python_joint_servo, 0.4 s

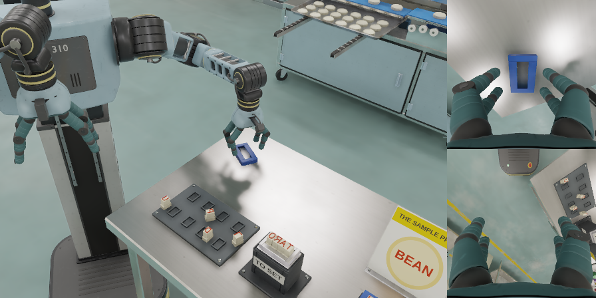R joints 112 10 -83 85 111 -102 -12, 411 27 316, 0 0 -100, 0 100 0, 112, tips 19 -66 131, 19 66 131, -19 66 131, -19 -66 131. L joints -57 26 61 134 -120 101 -99, 168 482 42, 1 0 -100, 9 -100 0, 66, tips 19 41 131, 19 -41 131, -19 -41 131, -19 41 131. Torso joints 727. Base. Camera 1083 154 813, -75 21 -63, 26 96 2
right.servo_j([1.957, 0.180, -1.447, 1.479, 1.940, -1.787, -0.207])
right.gripper.move(0.112)
right.move_thumb(0.019, -0.066, 0.131)
right.move_index(0.019, 0.066, 0.131)
right.move_middle(-0.019, 0.066, 0.131)
right.move_ring(-0.019, -0.066, 0.131)
left.servo_j([-0.994, 0.462, 1.065, 2.345, -2.086, 1.768, -1.733])
left.gripper.move(0.066)
left.move_thumb(0.019, 0.041, 0.131)
left.move_index(0.019, -0.041, 0.131)
left.move_middle(-0.019, -0.041, 0.131)
left.move_ring(-0.019, 0.041, 0.131)
torso.move(0.727)
base.move(0.000, 0.000, 0.000)

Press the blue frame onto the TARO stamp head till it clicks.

left.servo_j([-0.998, 0.454, 1.015, 2.330, -2.123, 1.726, -1.734])
left.move_thumb(0.019, 0.042, 0.131)
